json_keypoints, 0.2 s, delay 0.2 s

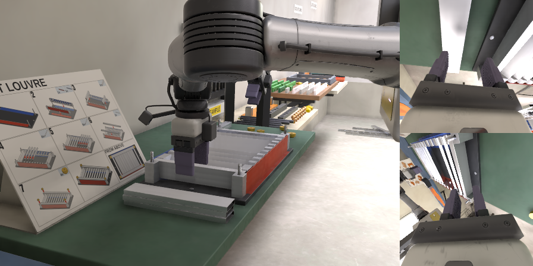R 463 -457 149, 8 70 -71, -8 -70 -71, 27. L 471 169 96, 0 -4 -100, -9 -99 4, 66. Base. Camera 199 1008 365, 29 -93 -23, -95 -30 2
{"right": {"points": [453.7, -541.1, 233.7, 465.1, -440.6, 165.1, 461.3, -473.3, 132.3]}, "left": {"points": [471.2, 174.2, 215.5, 467.4, 126.7, 97.3, 475.3, 212.0, 93.9]}, "base": [0.0, 0.0, 0.000]}

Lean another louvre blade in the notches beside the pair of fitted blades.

{"right": {"points": [453.2, -540.9, 233.4, 464.6, -440.4, 164.7, 460.8, -473.2, 131.9]}, "left": {"points": [473.1, 197.8, 196.9, 469.9, 154.9, 76.9, 477.1, 240.3, 76.8]}}
